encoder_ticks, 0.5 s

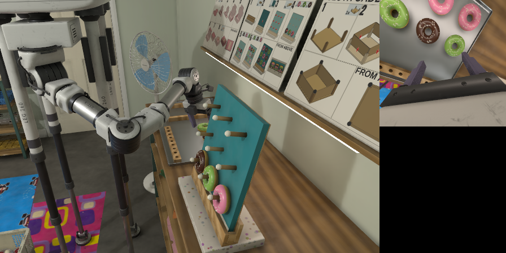R joints -42 67 -77 105 -121 97 7, 206 548 916, -2 26 -96, 74 65 16, 89. Torso joints 690. Base. Camera 1241 321 1430, -89 15 -44, 17 98 -2
1566,2807,1168,3248,667,3150,2129,89,690,0,0,2048

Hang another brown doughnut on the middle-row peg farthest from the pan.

1338,2839,1194,2921,756,3170,2074,89,689,0,0,2048
